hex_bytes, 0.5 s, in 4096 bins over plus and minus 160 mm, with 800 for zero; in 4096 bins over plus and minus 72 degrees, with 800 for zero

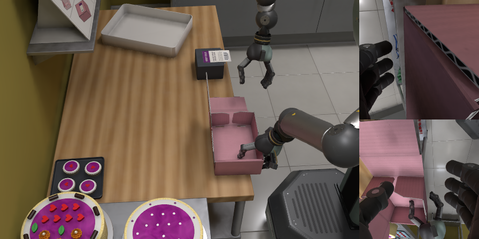R 260 1053 1190, -14 92 -37, 99 14 -2, 65, tips 0 -42 145, 23 41 147, 0 41 147, -23 41 147. L 236 1172 921, -39 90 18, -92 -39 -1, 67, tips 0 43 145, 23 -41 147, 0 -41 147, -23 -41 146. Base. Camera 1992, -1 73 69, 100 2 0

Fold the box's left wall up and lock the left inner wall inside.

BD1949AA78835DF6C07A28008008008008008008008008008008008007E082C8148008008009AE800800800800800800800800800800800800800800800
